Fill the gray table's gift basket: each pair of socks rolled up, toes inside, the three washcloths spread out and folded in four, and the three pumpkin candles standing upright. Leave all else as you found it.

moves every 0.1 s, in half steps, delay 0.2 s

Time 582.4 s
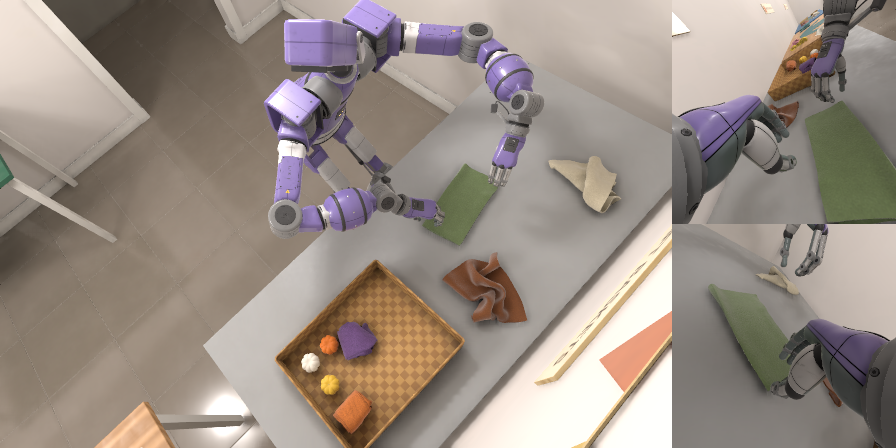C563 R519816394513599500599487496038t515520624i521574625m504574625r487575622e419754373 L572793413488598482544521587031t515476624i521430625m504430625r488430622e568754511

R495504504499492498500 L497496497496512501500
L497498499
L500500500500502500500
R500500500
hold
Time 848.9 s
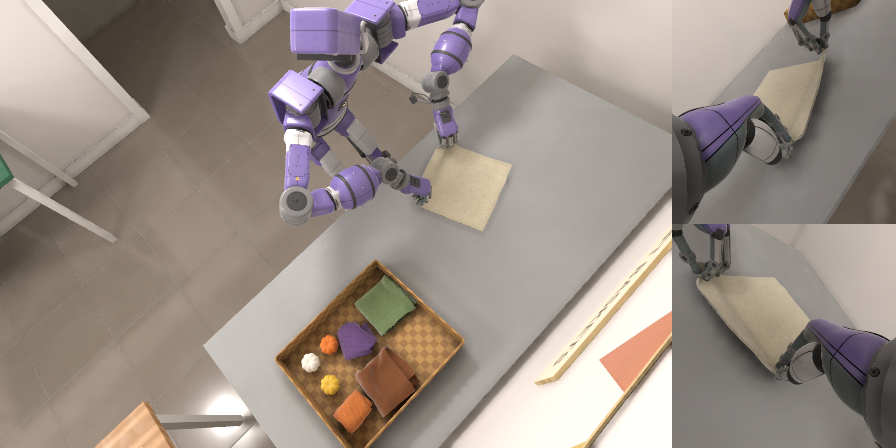C563 R514818416494600501600506492000t514541625i520554627m503554627r487547622e428752381 L541821469499600501467499594000t517456622i521441625m504441625r488446622e569747554

R533460480500520513500 L535456478513474506500
R535460480503520514500 L537458479513472506500
R535464480504520513500e550472504 L537462479513472506500e502464468
R538466476504522513500e551472506 L540466476513470508500e501466466
R535474478503520514500 L538472476511472509500e501478470
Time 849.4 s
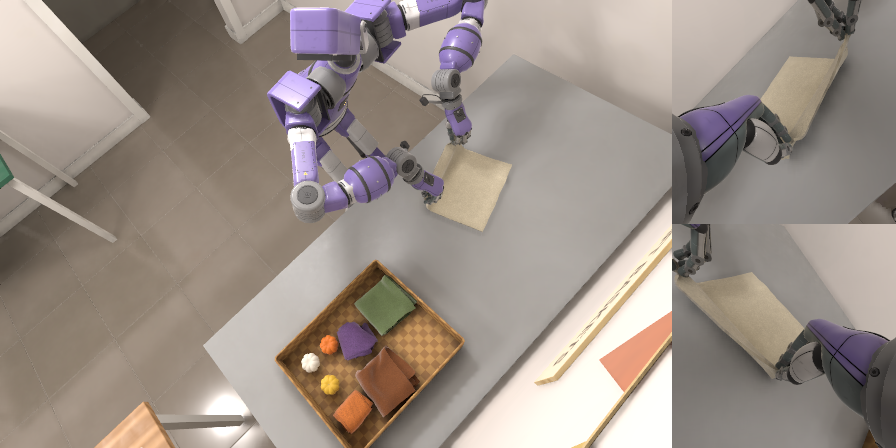C563 R522808411484599505595517476000t514541625i520554627m503554627r487547622e439746381 L550810464491599514448484584000t516456622i521441625m504441625r488446622e570737545

R525482485503512508500e532484506 L525482485506482506500e500486481
Re511498502 L509494495
hold
R497498499498500501500
hold
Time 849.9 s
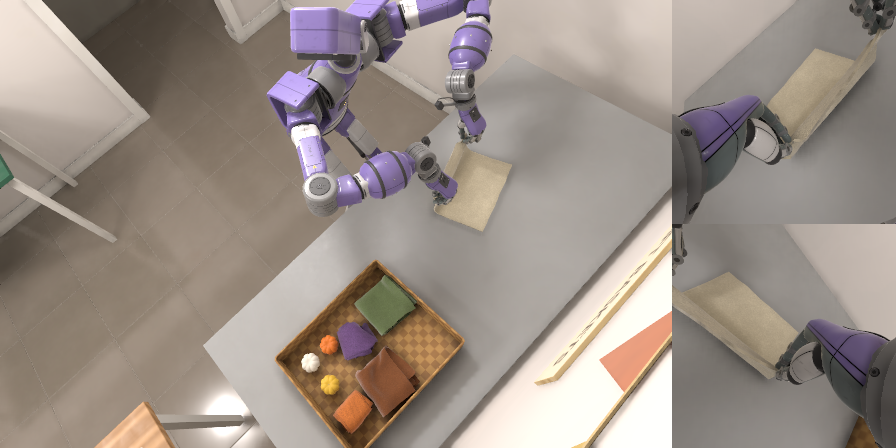C563 R529802407476597511590526464000t514541625i520553626m503554627r487547622e448742383 L556805460482597519435474571001t516457622i521441625m504441625r488446622e570732539

R502500499
hold
hold
hold
hold
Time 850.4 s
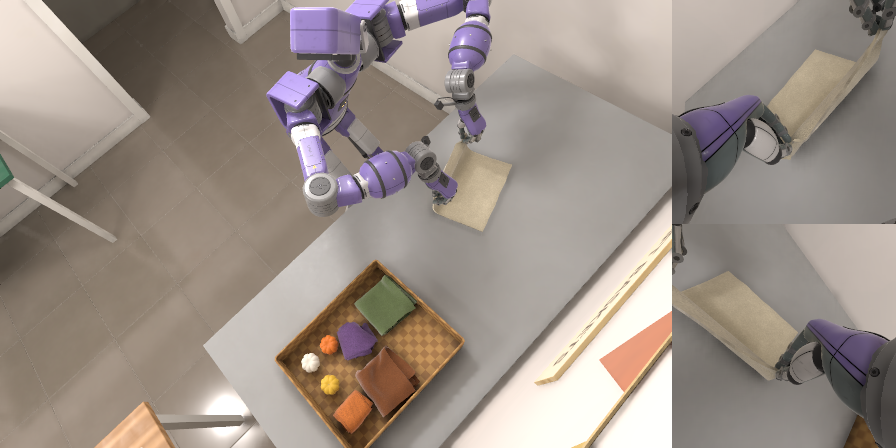C563 R529802407476597510589526464000t514541625i520553626m503554627r487547622e448742383 L556804460483597519435474571001t516457622i521441625m504441625r488446622e570732539

hold
hold
B509501500
B523504500
B533506500
B532505501
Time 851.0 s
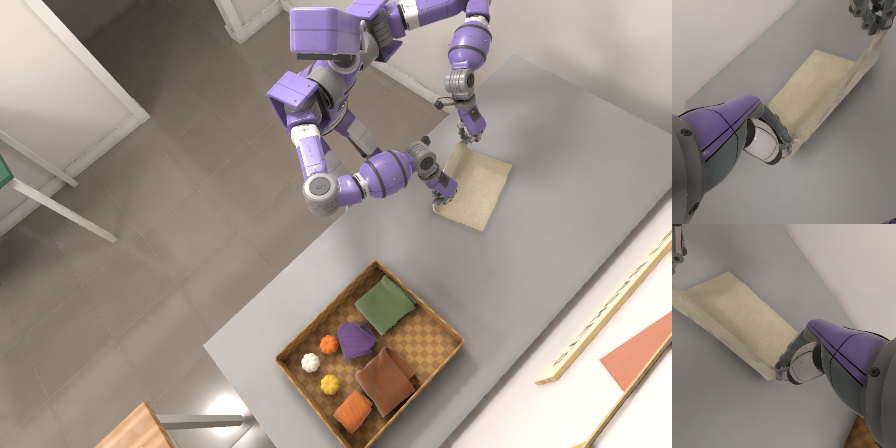C563 R529802407476597510590526464000t514541625i520553626m503554627r487547622e449742382 L557804460483597519435475571001t516457622i521441625m504441625r488446622e571732539

R502502499 B520503501
hold
hold
hold
hold
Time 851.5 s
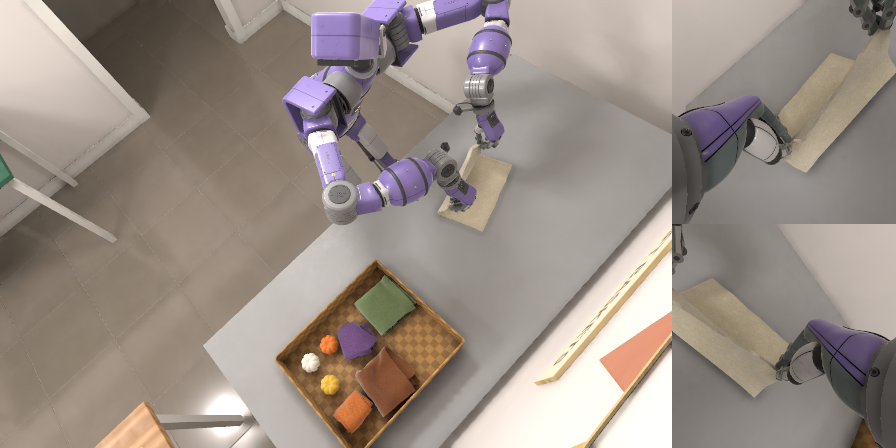C563 R541802400476596510590526464000t514541625i520553626m503554627r487547622e460742376 L569804453482597519435474571001t516457622i521441625m504441625r488446622e582732533

hold
hold
hold
hold
hold
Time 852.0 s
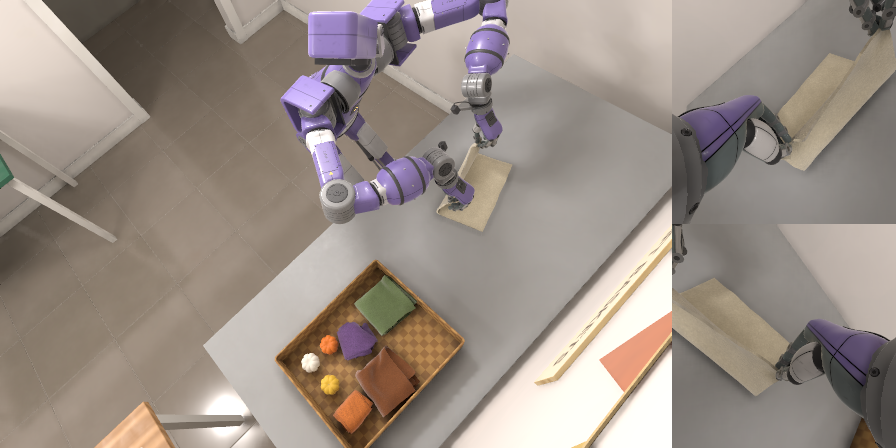C563 R540802401476597510590526464000t514541625i520553626m503554627r487547622e459742376 L568804454483597519435474571001t516457622i521441625m504441625r488446622e581732533

hold
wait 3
R503502497501504502500 L503502497501496502500
R509504495501508504500 L509504495503490503500
R516508490504512507500 L518506490506484506500
R521512487506518511500 L525506485507478508500
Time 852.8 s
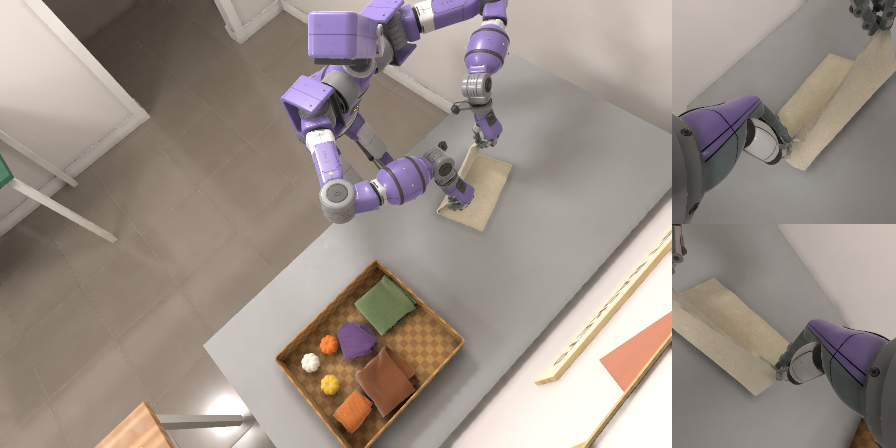C563 R540802401476596510589526463000t514541625i520553626m503554627r487547622e460742376 L568804454482597519434474571001t516457622i521441625m504441625r488446622e581732533

R524516483506520513500 L527510485510472509500
R526518483506522513500 L528512484510470511500
R525520481506522513500 L528518484508470512500
R525522481506522513500 L528520484506472513500
R525526481508522512500 L528526484506472513500
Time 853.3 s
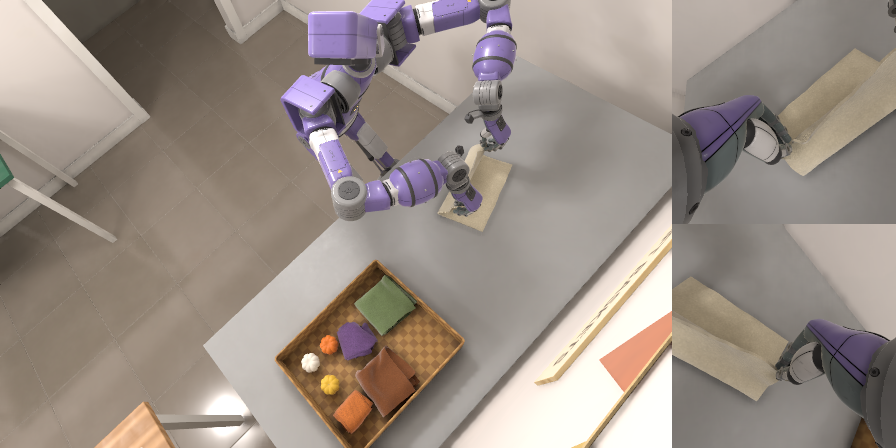C563 R545805398469593520580536452000t514541625i520553626m503554627r487547622e468743379 L573806450470593521424464554001t516457622i521441625m504441625r488446622e582733526

R526528483508522510500 L530526483506470513500e499514473
R526530483508522510500 L529530486506470513500e499514471
R525534481510522509500 L531532485504472513500r500501500
R527538480510522509500 L529536486504472513500
R527538480510520509500 L530536483504474511500
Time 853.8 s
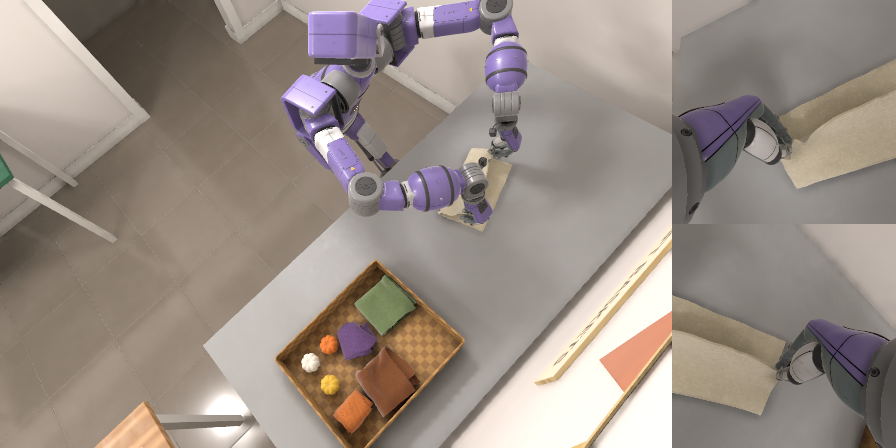C563 R552812393465588533564548441000t514541625i520553626m503554627r487547622e478747383 L580812446454588516418452530001t516457622i521442625m504441625r488446622e582737519

R526538483506514506500 L527536485503480508500
R520536485503510503500 L523534486502486506500
R515528489 L518526490
R510518492 L513518494
R505508496500500500500
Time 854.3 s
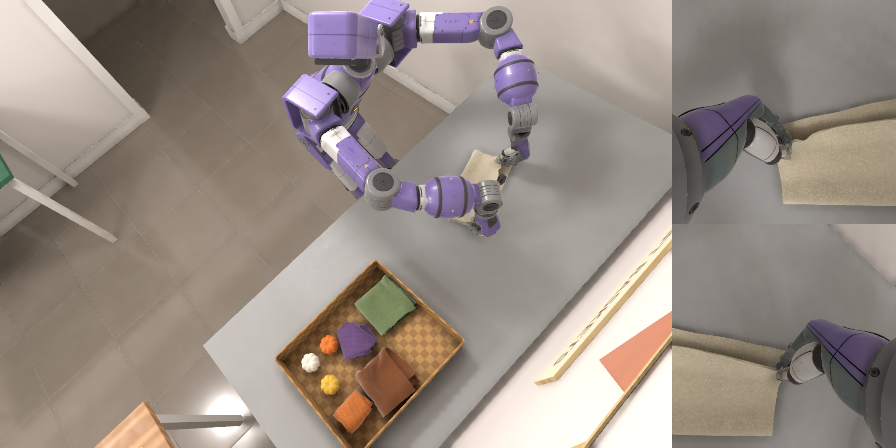C563 R558822389465582545551557436000t514541625i520553626m503554627r487547622e488754389 L587822442443582508419443512001t515457622i521442625m505441625r488447622e581744512

R502504499 L502504499
hold
hold
R510498492 L507500496499500498500
R520494485 L516498490499500496500
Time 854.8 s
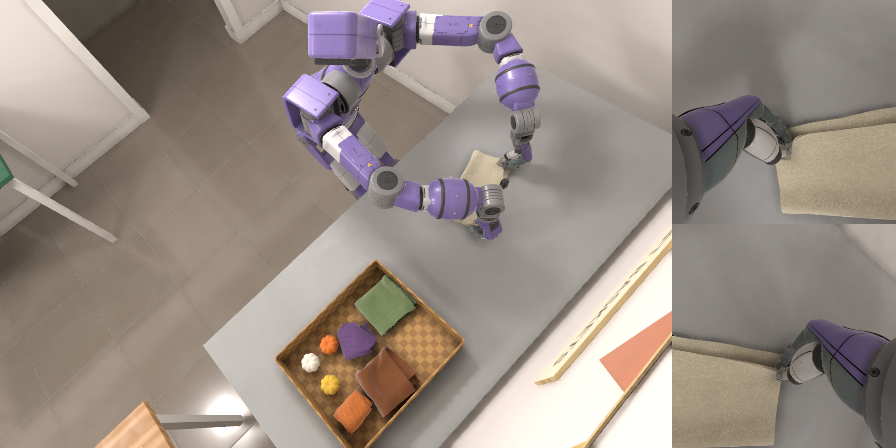C563 R560824388465582545550558436000t514541625i520553626m503554627r487547622e490755391 L588824441443582508419443511001t515457622i521442625m505441625r488447622e581746511

R526494483498500501500 L521498489
R526494483 L521500489499500496500
R520496485495500497500 L516500492498500494500
R513498489492500494500t504523490 L511500494498500494500t502486494
R506498494489500491500t503517493i500488495m501493496r500503500e487486486 L505498496497500492500t501491496i500509497m500505498r500498500
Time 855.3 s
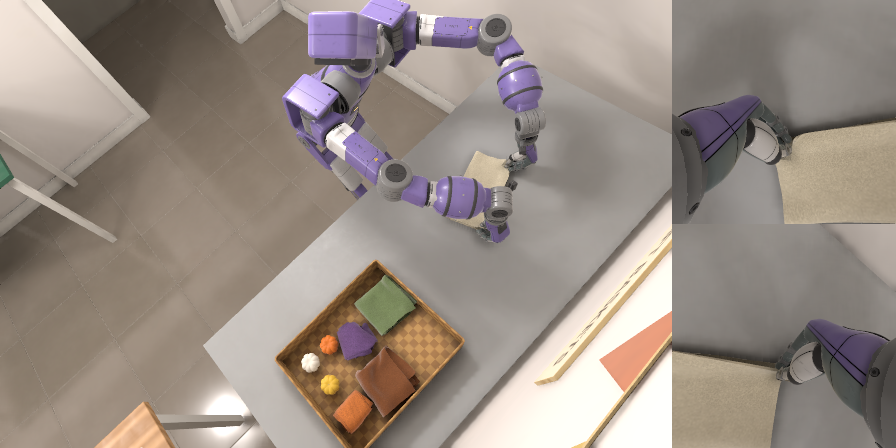C563 R565823385465582545550557435000t514541625i520553626m503554627r487547622e496756396 L593824439446584507417445511001t515457622i521442625m505441625r488447622e580747508

R503500495485500488500t502507497i500495498m501496498r500505500 L502498499499500492500t500501500i500502499m500501499r500494500
R501502496484500489500t501496500i500506500m501503499r500511500 L501498502499500490500t500508502i500498501m500499500r500492500
R501504497485500488500t501499500i499501499m501500499r500505500 L500500500499500490500t499510502i500497501m500498500r500493500
R502502499485500488500t501494500i500505499m501505499r500508500 L500498500499500490500t499511502i500494501m499495501r500494500
R500502500485500488500t501497499i500501499m500501499r500502500 L500498500499500492500t500504500i500498500m500498500r500498500e500486500
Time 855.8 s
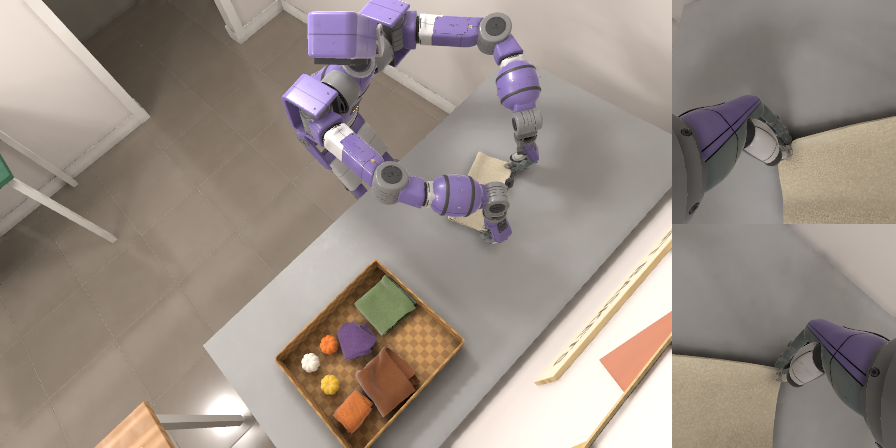C563 R566823383472590535555545429002t514539625i521556626m504556626r487554622e493753393 L594824438452587506413452512006t515462624i521441625m504441625r488441622e580746509

R502500499482500485500t501493499i500505500m500505500r500506500 L500498500499500490500t500504500i500496500m500496500r500496500
R503500497480500484500t500498500i500502500m500502500r500502500 L497494499497500486500t500501500i500499500m500499500r500499500
R503498497479500482500t500496500i500505500m500505500r500505500 L498494501497500484500t500505500i500495500m500495500r500495500
R501500497479500482500 L500494500497500486500t500502500i500498500m500498500r500498500
R501500497477500482500t500496500i500505500m500504500r500505500 L500494500497500486500t500506500i500494500m500494500r500494500
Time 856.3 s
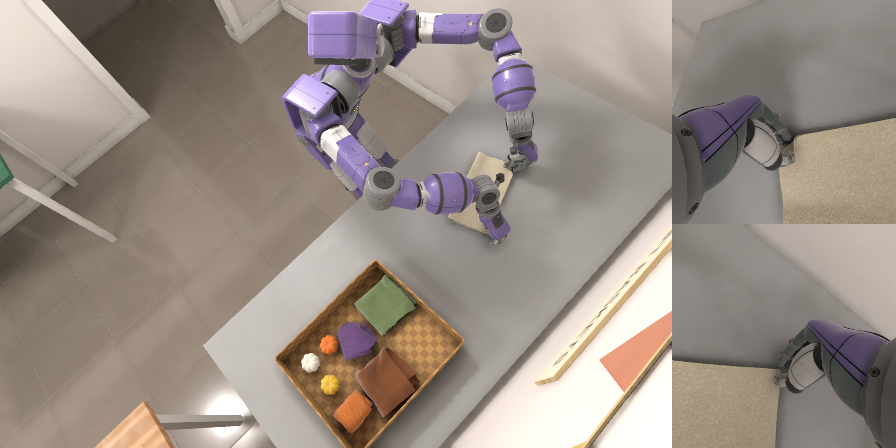C563 R567824382484597520559525424012t515533624i521560625m504560625r487561622e487752388 L594823438461592505409461513020t515471624i521436626m504436625r488435622e580743510

R503500495478500484500 L498494501497500484500t500502500i500498500m500498500r500499500
R506500494477500482500t500496500i500503500m500503500r500503500e492496494 L498492501498498482500t500505500i500495500m500495500r500495500
R509500490477500480500i500503500m500503500r500503500e492498496 L500486500499498477500t500502500i500499500m500499500r500499500
R512500485475498481500t500497500m500503500 L502480499497500473500t500505500i500495500m500495500r500495500
R513496483477498482500i500502500 L502476499497502472500
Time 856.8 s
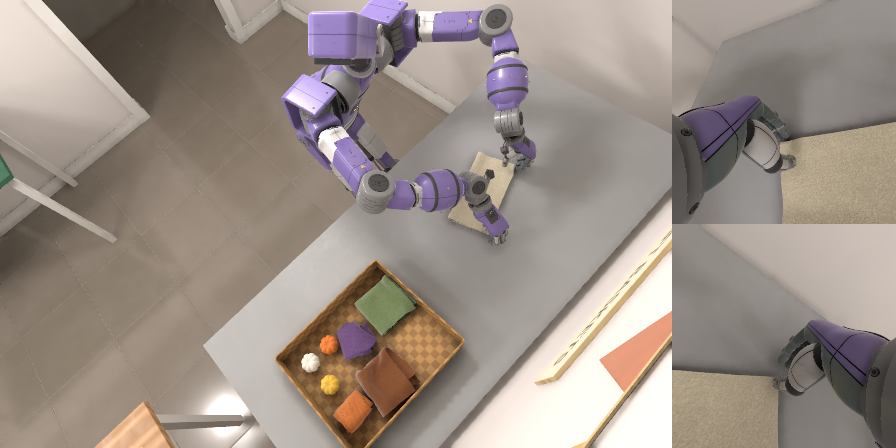C563 R569824380500600499561499421023t515528624i521566625m504566625r487567622e483751386 L595821438476597502404475513032t515476624i521430626m504430625r488429622e581740511

R510482486 L500472500497502478500
R508464491t500499500i500501500m500501500r500501500 L500466500497504484500
R506452494503502501500 L498462501498504488500e499472504
R504454494503500503500e497470497 L498464501498504488500
R501470497503500503500e497476499 L498478501
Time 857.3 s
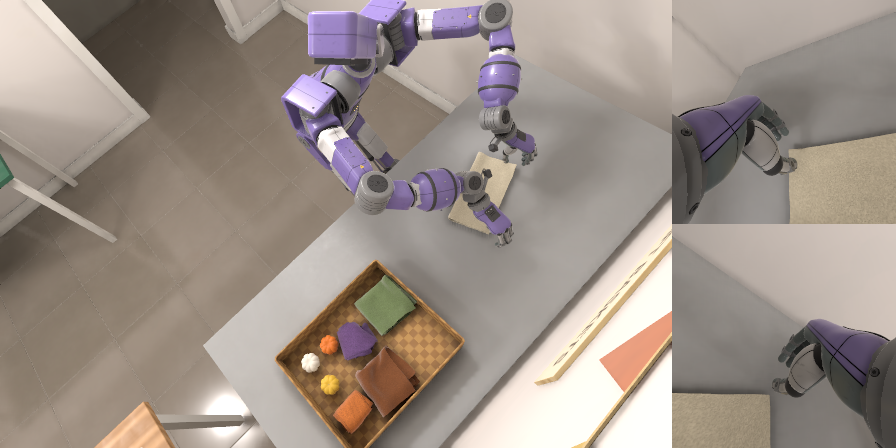C563 R572818376510599487561484423028t515526624i521568625m504568625r487569622e482750385 L596814438495600500401496516040t514480624i521426626m504426625r488425622e580735511

hold
hold
hold
R498500501500498500500t500496500i500503500m500504500r500503500 L499498498499504498500t501499500i500501500m500501500r500501500
R496498501501496502500t500494500i500505500m500506500r500505500 L497496497499508498500
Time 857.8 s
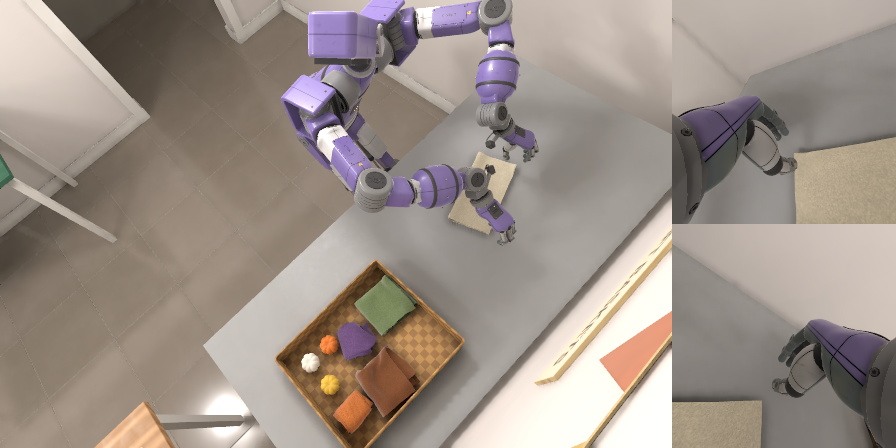C563 R572813375508599489561486422028t515525624i521569625m504569625r487569622e482746385 L596810438500600499401500517040t514480624i521426626m504426625r488425622e580731512

R491496505501492502500i500505500 L496494495499514498500
R488496508503488503500m500502500 L495492491499522496500
R484496510503484503500 L494490489499528496500
R482496510503480503500 L492490490497530497500
R480496511504480505500 L494488487496532495500
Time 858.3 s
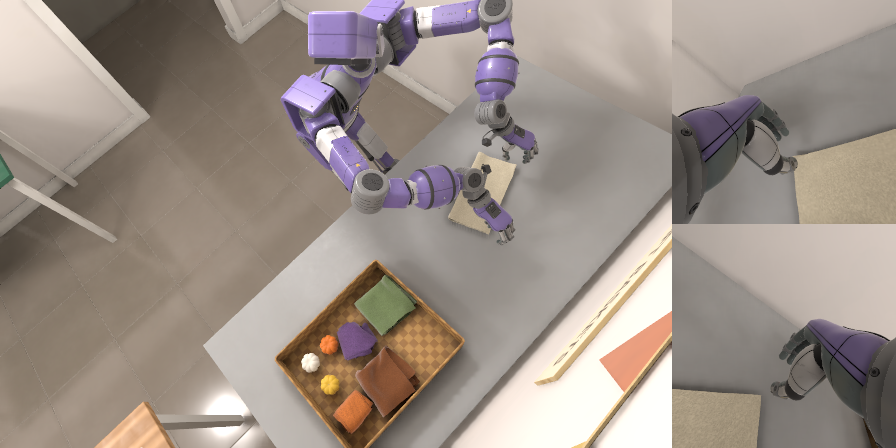C563 R570813377507599491567488426039t515520624i521574625m504574625r487574622e480746384 L595809436502600498404502529038t515479624i521427626m504427625r488426622e580731513

R481496513504480505500 L494488487496532495500
R481494513504482505500 L494490487496532495500
R481494513506482504500 L494490487496532495500e501494515
R480494511506480504500 L492488488496532495500e499488517
R480494511504480505500e476486491 L492488488496532495500
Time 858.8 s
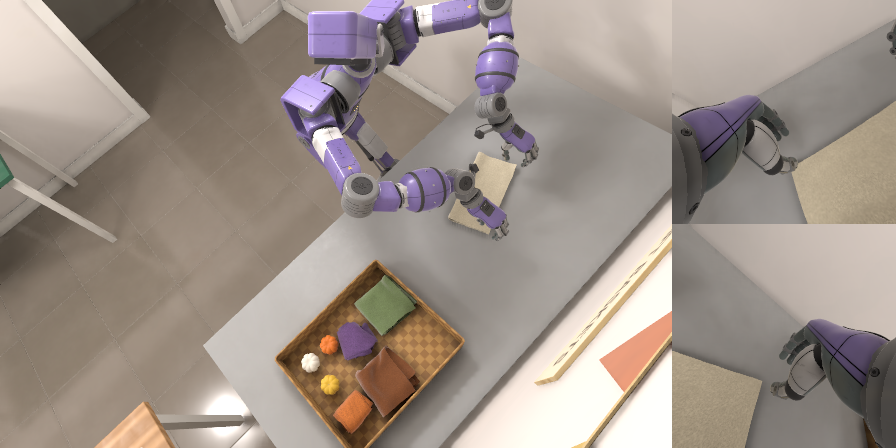C563 R565812380505600495579493439040t515520624i521574625m504574625r487574622e473744380 L593806433505600495417507555038t515479624i521427626m504427625r488426622e581731518

R479498513504480505500e478488492 L492492490498532494500
R483490512503482503500t500499500i500501500m500501500r500502500 L496484487496532495500
R479500513503480503500 L494492487497532497500
R479500513503478501500 L491492486497532497500
R475504515502478499500 L491492486494534496500
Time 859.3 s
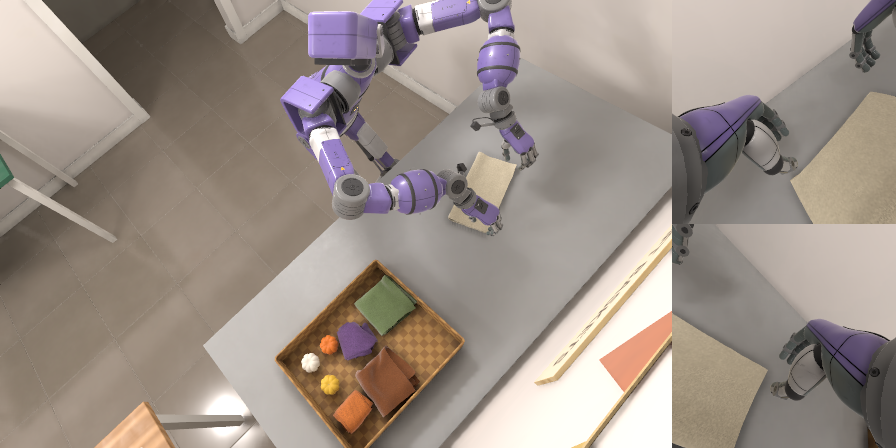C563 R560810383502600498588498453040t515519624i521575625m504575625r487575622e468741378 L592803430508599490436513576038t515479624i521427626m504427625r488426622e581728522

R476504517501478497500 L491492486494534496500
R475506519501476496500 L492494488495532497500
R474508517501476496500 L491496486496532499500
R473510515501476496500 L491496486495532497500
R474510517501476496500 L490496484495532497500e498492494
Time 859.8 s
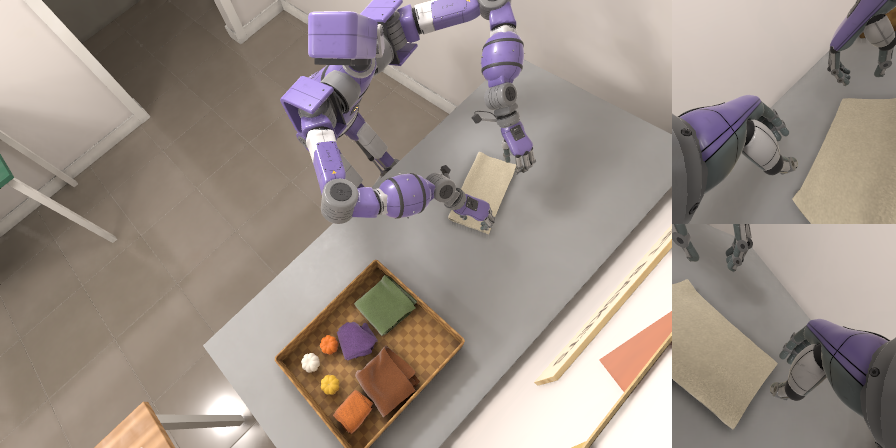C563 R554811387504600499596496473041t515519624i521575625m504575625r487576622e460741376 L589801426507598484462518591038t515479624i521427626m504427625r488426622e581728525

R477510518501476496500 L491496486496532499500e497490492
R476510517500476494500 L489498487496532499500e495484485
R476508517501478496500 L491496486495530497500e494482481
R479506513499480496500 L494496487494526496500e502510493
R480506515499480496500 L496494487494526496500e513550513
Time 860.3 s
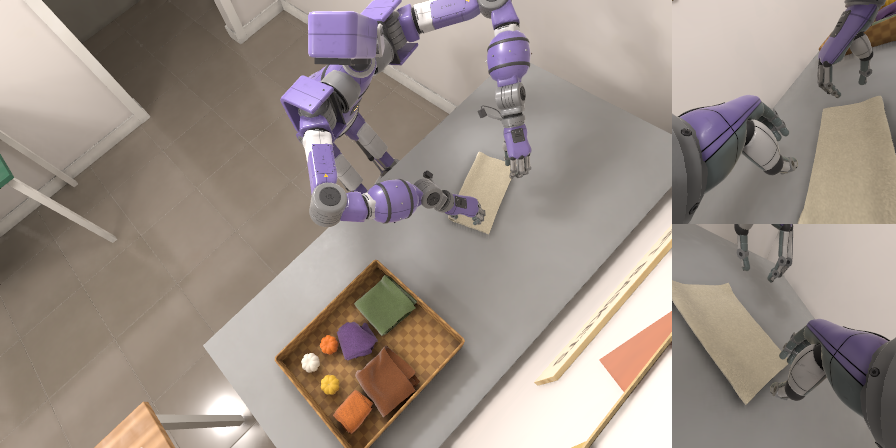C563 R548814392509600500599491494041t515519624i521575625m504575625r487576622e452742375 L586800422503598478490522597038t515479624i521427626m504427625r488426622e580725522

R478508516501478496500 L494498487497530497500e516578522
R478508516501478496500 L494494487495530497500
R479508513501480496500 L492496490496528499500
R481506513501482496500 L495496491496524499500
R488504508499488498500 L496498493497516499500
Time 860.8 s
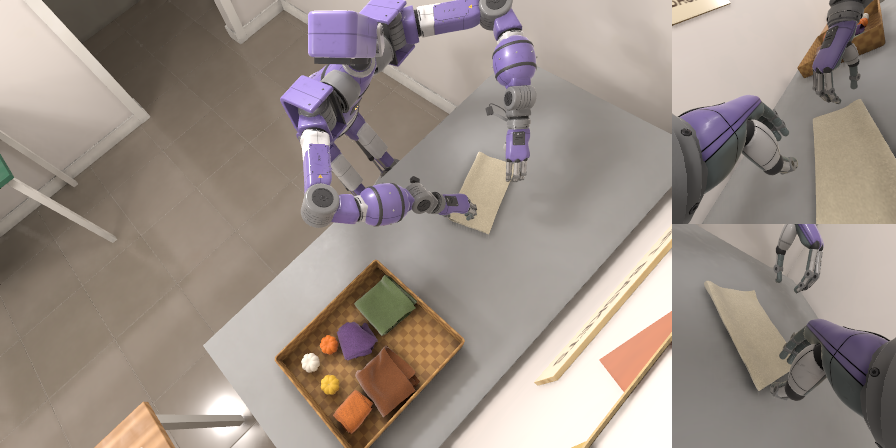C563 R542815396512599502598488513041t515519624i521575625m504575625r487576622e446742375 L585799418500596474515526595038t515479624i521427626m504427625r488426622e582736524

R493504504500494500500 L497500497497510499500
hold
hold
hold
R498520501e506504500
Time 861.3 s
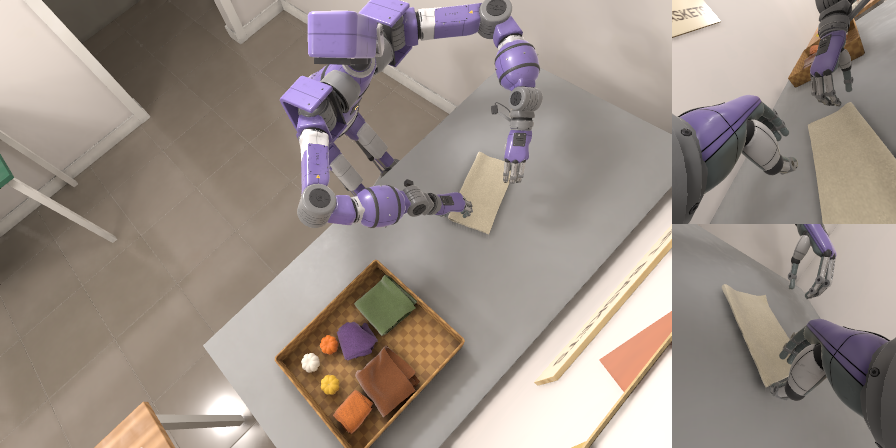C563 R540816397514599503597486520041t515519624i521575625m504575625r487576622e444742375 L584798417498596472525528593038t515479624i521427626m504427625r488426622e582744524

R498538501
R498544501
R502536499501498502500r501499500
R500530500t501504500i500498500m500499500
R502522499500500500500t500502500m500498500r500497500
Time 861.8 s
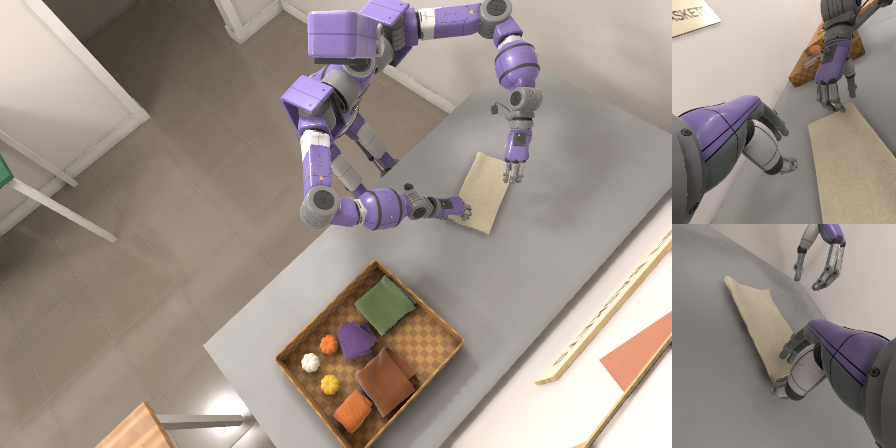C563 R540823397513599503597486520041t515519624i521575625m504575625r487576622e446744375 L584798417498596472525528593038t515479624i521427626m504427625r488426622e582744524

R500514500t500502500i500499500m500499500r500494500
R500506500499500498500t500508499i500496499m500497499 L499500498
R500502500501500496500t500503500i500496500m500495500
Rt500503500i500498500m500499500r500498500
R500502500501500497500t501508499i500495500m500497500r500497500
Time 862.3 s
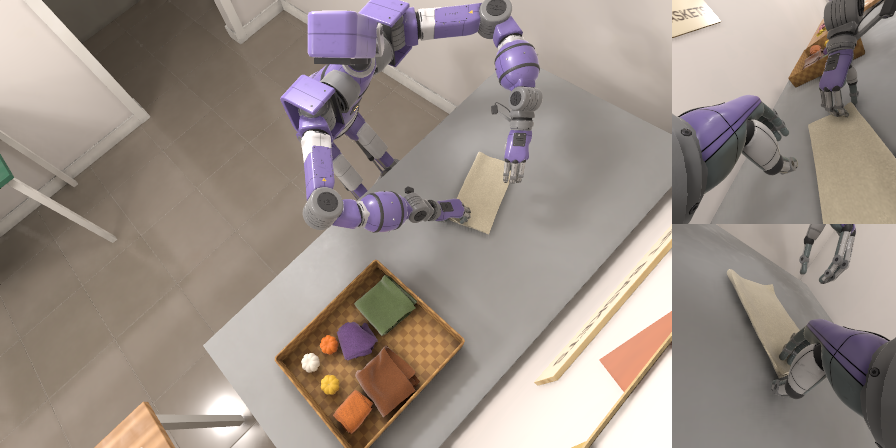C563 R540827398514599503597486521032t515525624i521572625m504573625r488570622e447747375 L584798417498596472525528593038t515479624i521427626m504427625r488426622e582744524

R500502500501500497500t501517496i499490498m500495499r500497500
R500502500501500496500t502518495i499489498m500493499r500497500
R500500500501500496500t501513496i500490498m500493499r500496500
R498502501501500496500t501508498i500493498m500494499r500496500
R497502499501500496500i500493498m500495499r500496500
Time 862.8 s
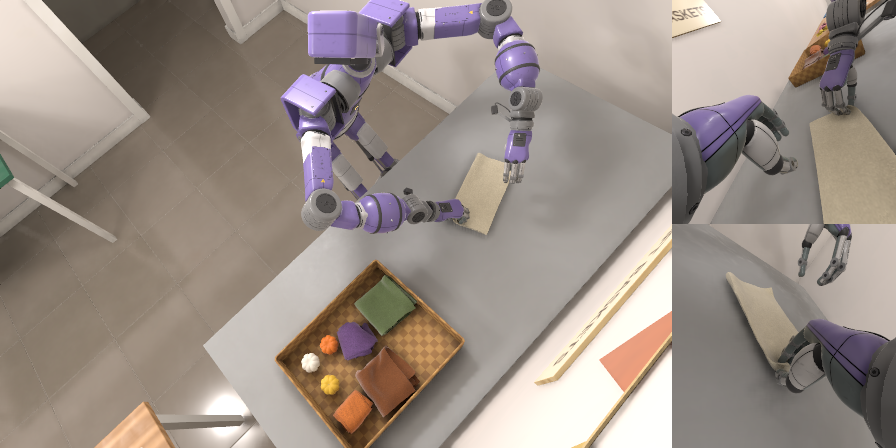C563 R540827398517598504596482521007t517541620i520562624m504566624r488566622e446748375 L584798417498596472525528593038t515479624i521427626m504427625r488426622e582744524

R497502499503500495500t500507498i500493498m500496499r500496500
R497502499503500495500t500507497i500492498m500496499
R497502499501500496500t500508497i500491498m500495499r500497500
R498502501500500494500
Rt500509497
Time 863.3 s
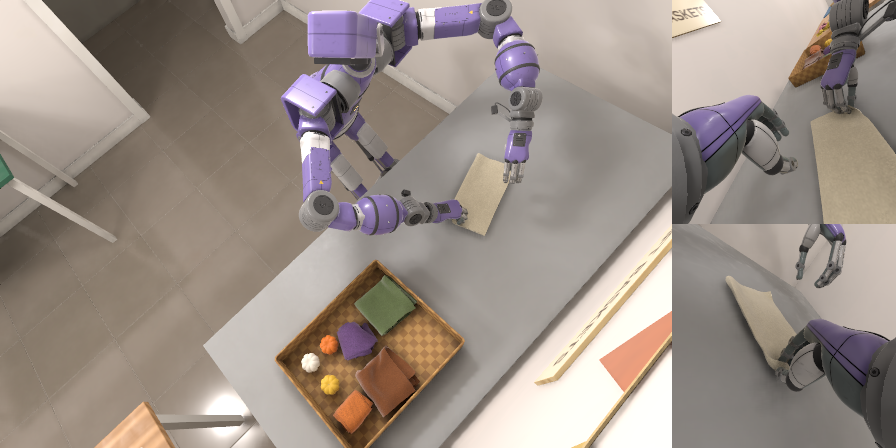C563 R540827397521598505595478521004t517543620i521561624m504562624r488560622e444750375 L584798417498596472525528593038t515479624i521427626m504427625r488426622e582744524

R497502499501500496500i499490497m500495499r500498499
Rt500510497
R500502500t500510496r500497500
Rt500511496i500489496m501494498
hold
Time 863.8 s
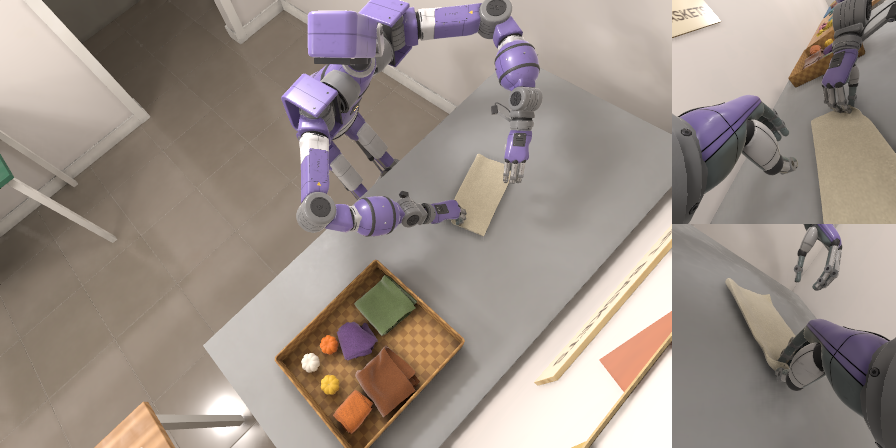C563 R540827397525597505594474521003t517543621i521560625m504560625r488557622e442752375 L584798417498596472525528593038t515479624i521427626m504427625r488426622e582744524

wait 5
Rr500499499
hold
hold
R501498502498498501500r500499500 L499500498
R503492501497494503500 L498500494500502500500
R503484501494490506500 L496500489499506498500
R504476501488486508500t500512495 L495502485497508499500
R504470501484482510500i499488496e534436501 L494502481498510501500
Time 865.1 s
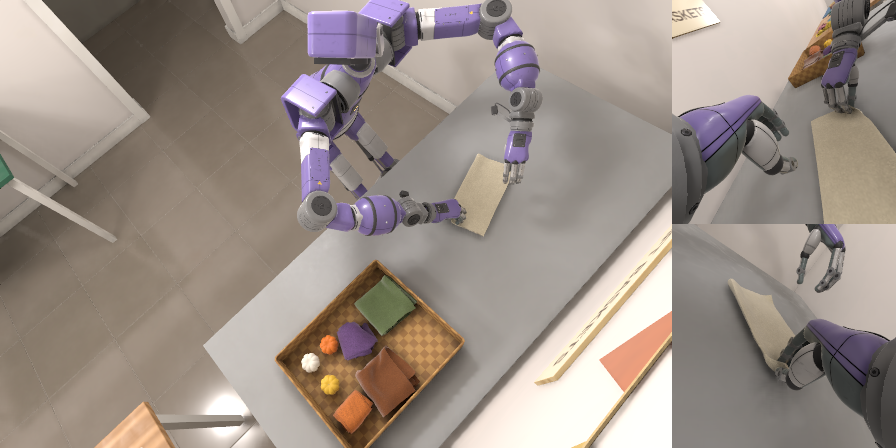C563 R540826397524597504594476524002t517543621i522560625m504560625r488555622e443750375 L583798416498596472526528592038t515479624i521427626m504427625r488426622e582744523

R504466501483478512500e528448503 L493500479498510501500
R506462500483476512500e516464503 L490500478497512499500
R505462503483476512500m500494498e507484502 L490498478496512499500
R503462503484476508500r500499500e501498502 L492500477496510499500
R501464504485474505500 L493502479498510501500
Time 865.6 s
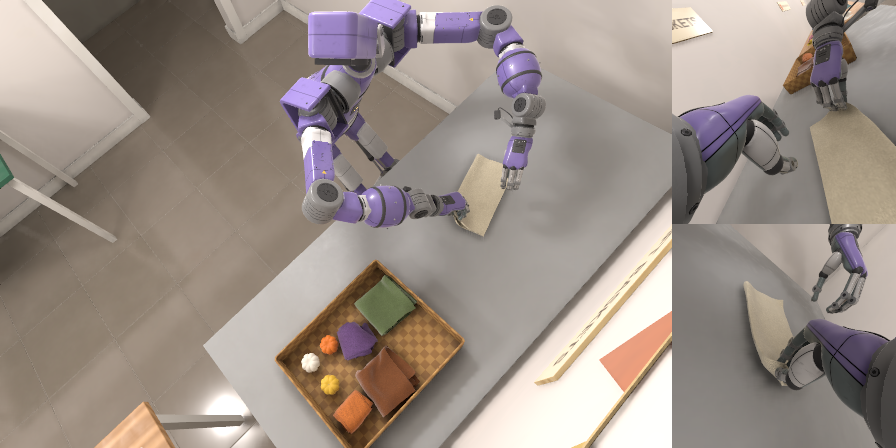C563 R541818397515599494590489542002t518542622i521560625m504559625r488555622e449737375 L581798411496595470535529589038t515479624i521427626m504427625r488426622e582748518

R503466501485474501500i499488496 L494496481497508499500
R503468501484474497500 L492502484498508501500
R501466502485472494500t499513495 L492500484498506501500
R498466501488472496500 L492500484498506501500
R500468500488472496500m500495498 L492498484497506499500
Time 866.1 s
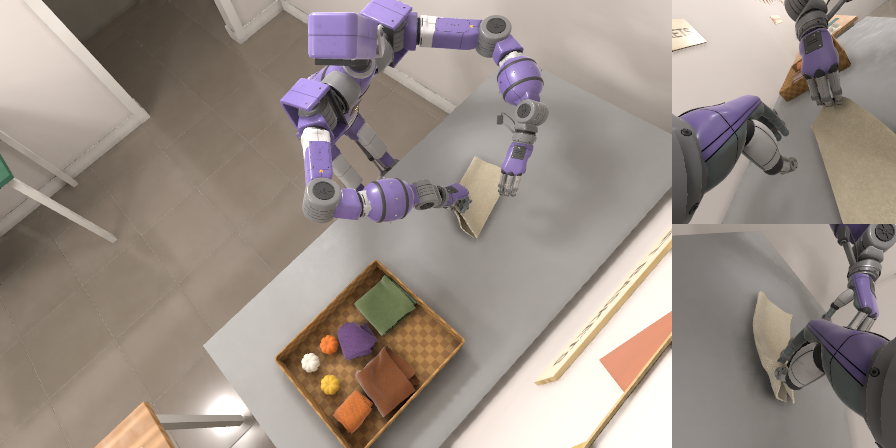C563 R542809398517597483578498563001t518542622i521559625m504558625r488554622e449736375 L580799406493595469542532585038t515479624i521427626m504427625r488426622e581751512

R501468502487472494500t499514495i499487496r500499500 L493500485497506499500
R501468502487472494500 L493500485498506501500e494498483
R500468500487472494500 L492500484498506501500
R500472500490476495500t500515494i500486495m501494498r500499500 L494498483498506501500
R500478500491480497500 L494502487500506500500
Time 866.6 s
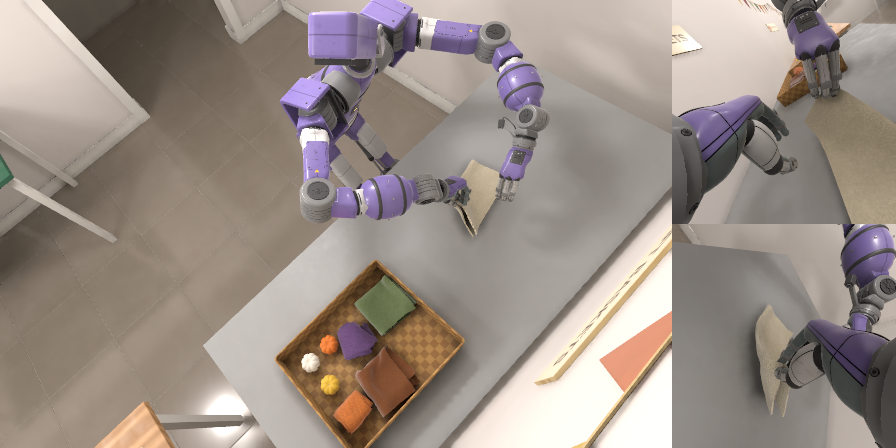C563 R542800398527594478559502581001t518543622i520559626m504558625r488553622e447735375 L578798402491594467546533582038t515479624i521427626m504427625r488426622e580753508

R500482500493484498500r500499500 L497498492
R501486502495490497500 L496498495499502498500
R501494502497496499500 L499500498
hold
Rm500494497
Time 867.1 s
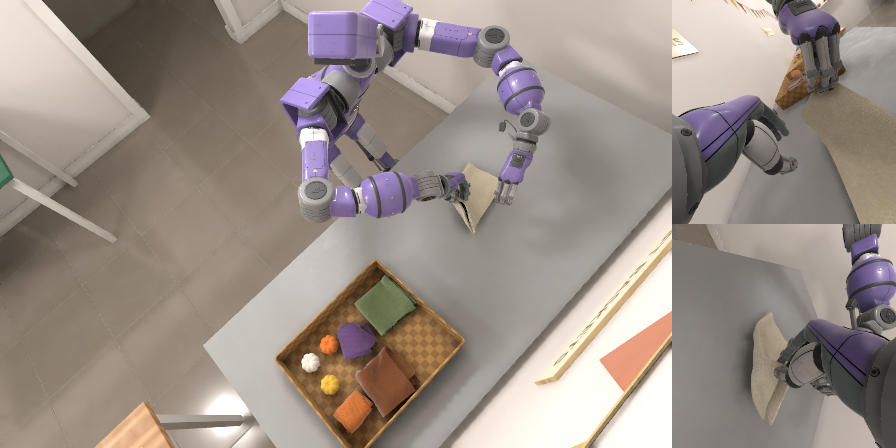C563 R542795398533591476547507588001t519543623i521559626m505557625r488552622e446735375 L576798399490594467550533580038t515479624i521427626m504427625r488426622e578753504

hold
L500500500
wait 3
R503500503500498500500 L503500503 B500499499
R506500506 L507500508 B500498497
R510500511500498500500 L509500514500498500500 B501497495
R513500514500498500500 L513500519 B501496493
R517500520500496500500e520490504 L517500526500496500500 B501495492
